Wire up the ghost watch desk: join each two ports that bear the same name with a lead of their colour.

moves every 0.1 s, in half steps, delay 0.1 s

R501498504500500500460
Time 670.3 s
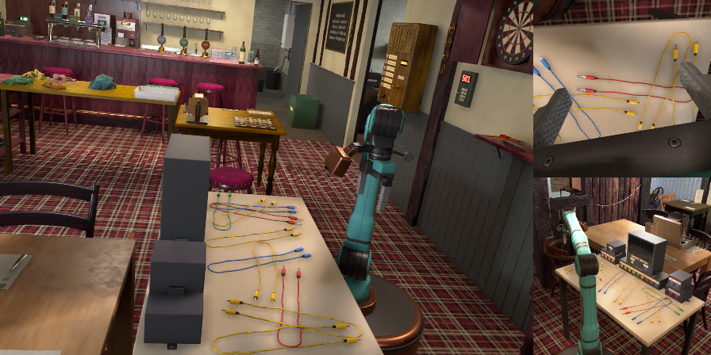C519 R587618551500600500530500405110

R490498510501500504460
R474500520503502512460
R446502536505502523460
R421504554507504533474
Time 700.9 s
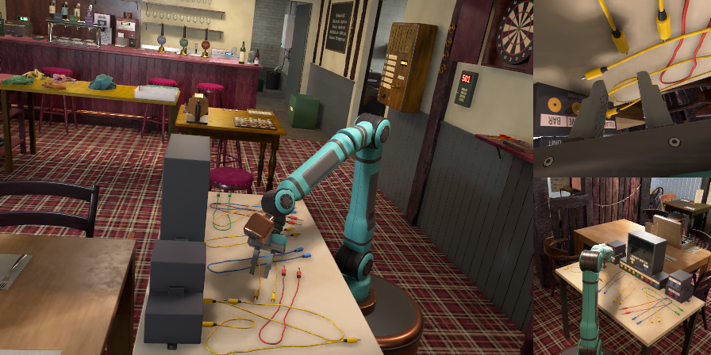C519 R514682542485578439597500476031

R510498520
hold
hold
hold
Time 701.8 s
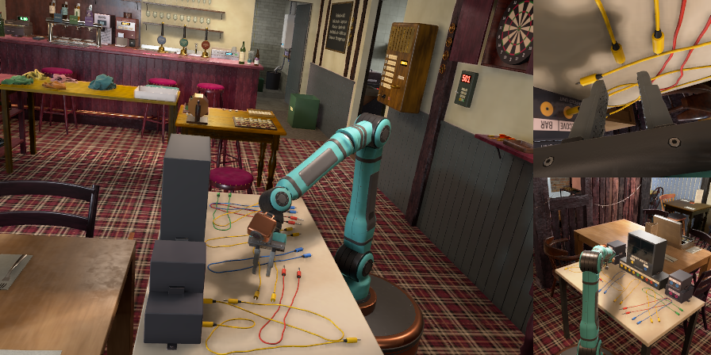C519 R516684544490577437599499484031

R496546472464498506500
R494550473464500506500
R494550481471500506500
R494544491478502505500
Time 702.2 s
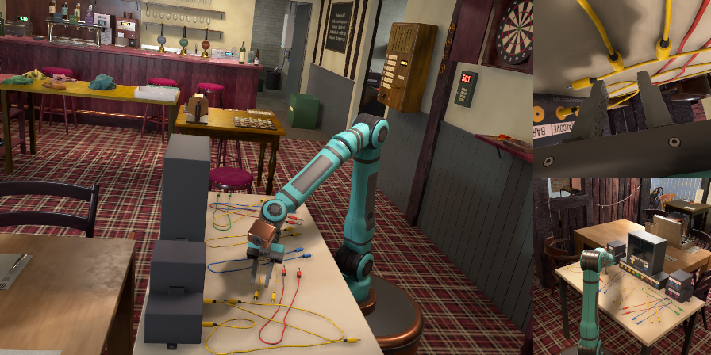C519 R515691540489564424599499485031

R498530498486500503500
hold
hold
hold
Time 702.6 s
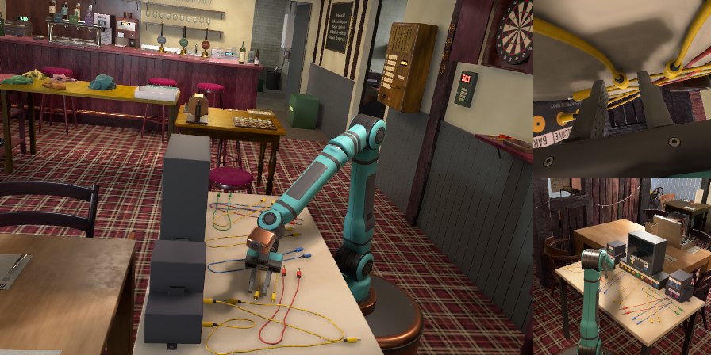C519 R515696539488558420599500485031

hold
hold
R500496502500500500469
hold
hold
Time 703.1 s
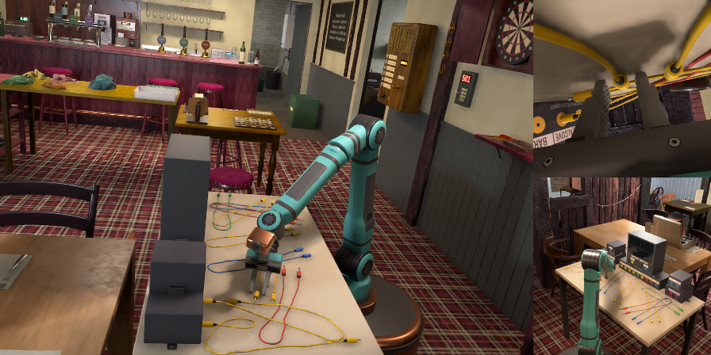C519 R515696539488558419599500485016

hold
hold
hold
R499476506502504500500
R494454511506510499500
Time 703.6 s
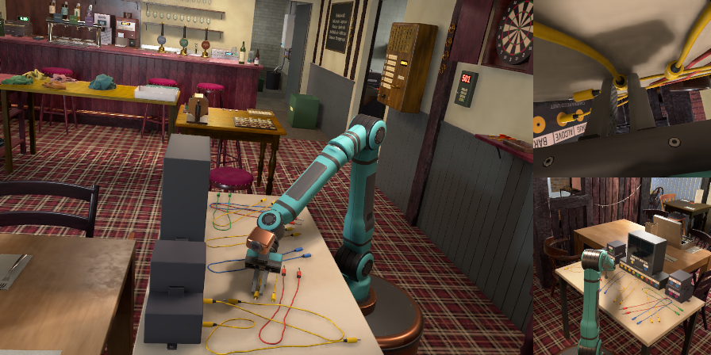C519 R515696539488558420599500485012

R485430524512520497500
R471420537516532497500
R459426550516542497500
R453442559514550497500
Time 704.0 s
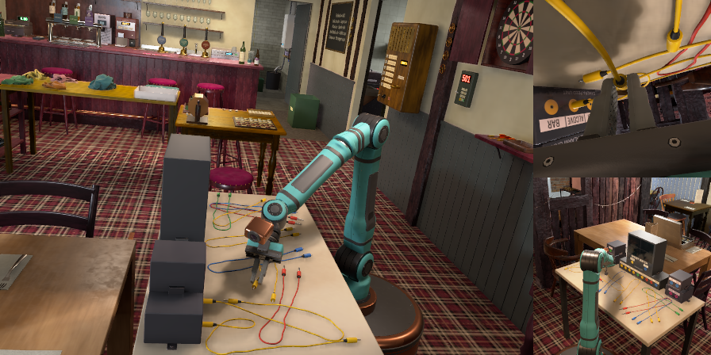C519 R512687542482563425597499475012

R448462564508554498500
R449480566504556499500
R449490566502554502500
R452494563500552502500
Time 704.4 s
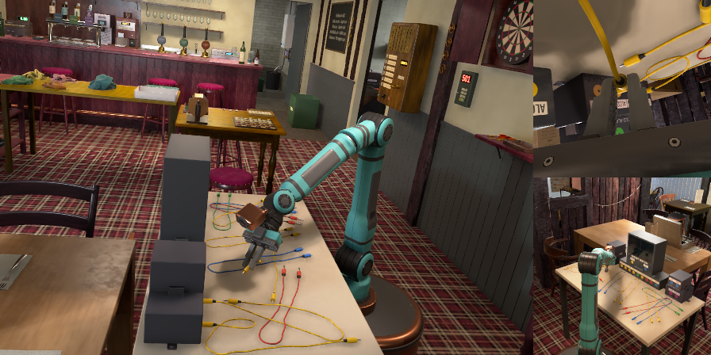C519 R505682550466567434589499454012

R454496561500550502500
R456498561500548500500
R456498561500548500500
R456498561500550500500
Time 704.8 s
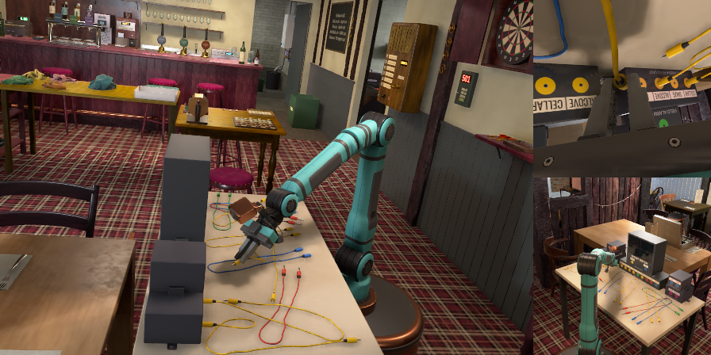C519 R498682560449567447572500430012

R454496563500552502500
R451496566500554502500
R449496568499556504500
R447498569499556506500
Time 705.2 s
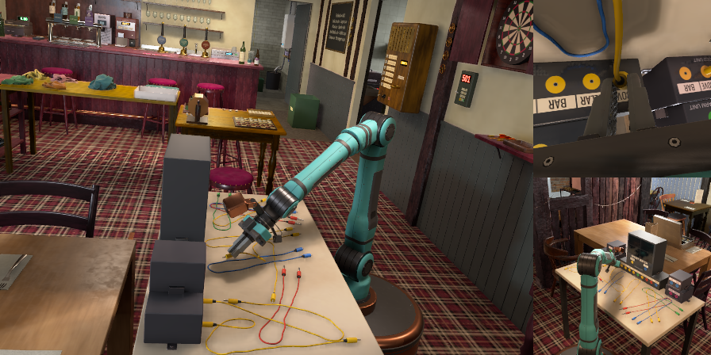C519 R491682569437567462551499414012

R447502569498556509500
R448510564497552515500
R451520558496546519500
R460534541496534517500
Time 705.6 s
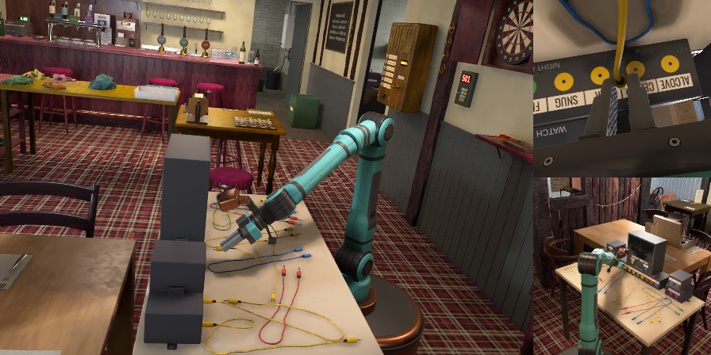C519 R483682579426564480526500403012

R469542527497522513500
R481534514
hold
hold
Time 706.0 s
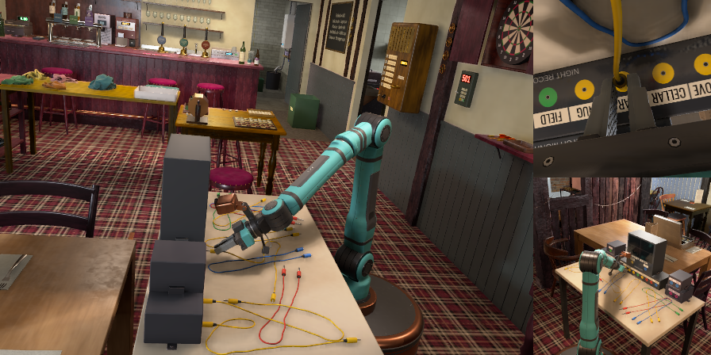C519 R478687583420558488514499401012

hold
hold
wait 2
R496498501
R492498502500502500500
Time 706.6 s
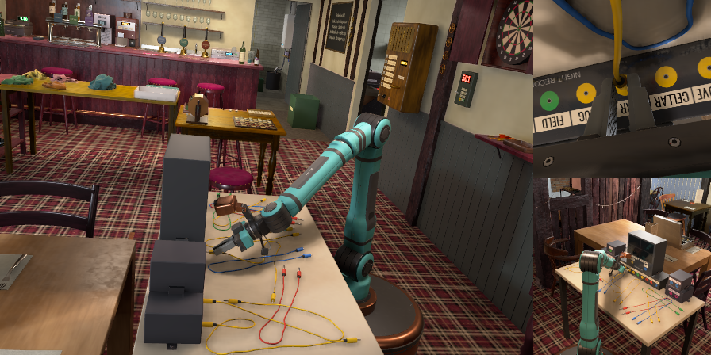C519 R478689583419558489514500401012

R486498501
R484498501
R480498500500500502500
R479498498
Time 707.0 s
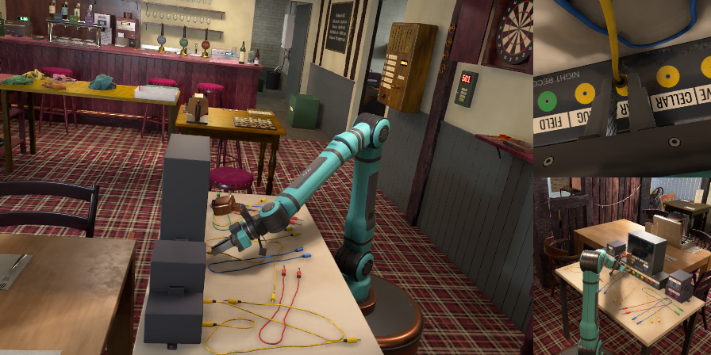C519 R476689583419558489513500401012

R482498500
hold
hold
hold
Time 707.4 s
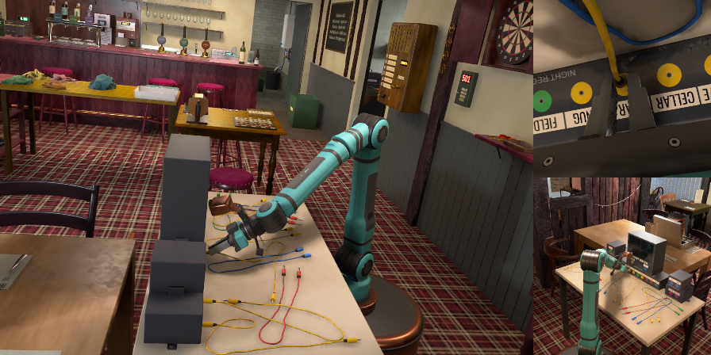C519 R473689582419558489513500401012

R490498500499502504500
R485498499499502506500
R484498499
R485496499
hold
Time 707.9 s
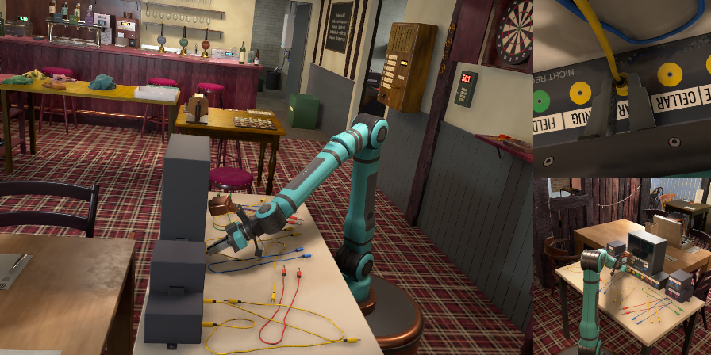C519 R472689582418557490512500401012

hold
hold
R496496501498500502500
R507496503500500500500
hold
